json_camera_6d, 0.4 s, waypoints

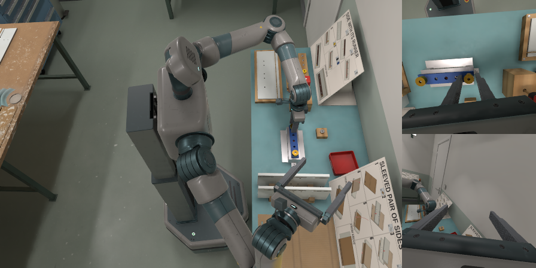R 351 115 918, 69 -60 40, 70 43 -56, 128. L 449 -39 1569, 12 51 85, -1 -86 51, 41. Base. Camera 2300, -12 -51 -85
{"right": {"position": [0.351, 0.115, 0.918], "rotation": [-0.166, -0.669, -0.725, 0.705, 0.434, -0.562], "gripper": 0.128}, "left": {"position": [0.449, -0.039, 1.569], "rotation": [-0.993, 0.068, 0.100, -0.007, -0.859, 0.513], "gripper": 0.041}, "base": [0.000, 0.000, 0.000]}

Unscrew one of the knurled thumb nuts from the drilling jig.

{"right": {"position": [0.351, 0.114, 0.918], "rotation": [-0.167, -0.669, -0.724, 0.704, 0.433, -0.563], "gripper": 0.128}, "left": {"position": [0.449, -0.039, 1.568], "rotation": [-0.568, -0.670, 0.478, 0.814, -0.541, 0.209], "gripper": 0.001}, "base": [0.000, 0.000, 0.000]}
